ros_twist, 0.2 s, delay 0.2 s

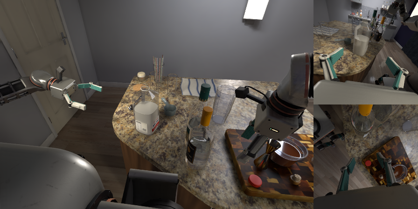R 351 -520 208, 19 7 -98, 92 -37 15, 79. L 584 74 181, -5 -96 -26, -100 5 0, 143. Camera 7 -291 590, 80 10 -59, 12 -99 0

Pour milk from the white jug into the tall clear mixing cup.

right_twist: {linear: {x: 0.019, y: 0.125, z: 0.143}, angular: {x: 0.16, y: -0.26, z: -0.69}}
right_gripper: {position: 0.087}
left_twist: {linear: {x: 0.000, y: 0.000, z: 0.000}, angular: {x: 0.00, y: 0.00, z: 0.00}}
left_gripper: {position: 0.143}
